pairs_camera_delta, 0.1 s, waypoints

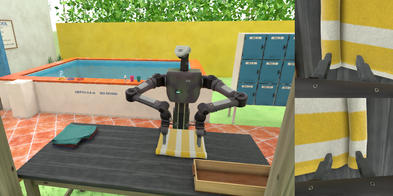R 131 338 1511, -4 100 7, -15 6 -99, 46. L 385 348 1476, -4 100 6, 15 -6 99, 48. Base. Camera 898, -1 -94 -34

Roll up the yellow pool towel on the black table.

R: position x=-1 y=+4 z=-7 rotation rx=+7.1 ry=+0.3 rz=-0.9 grip=+4 | L: position x=-2 y=+4 z=-7 rotation rx=+7.1 ry=+0.3 rz=-0.9 | base forward=+0 left=+0 turn_left=+0.0
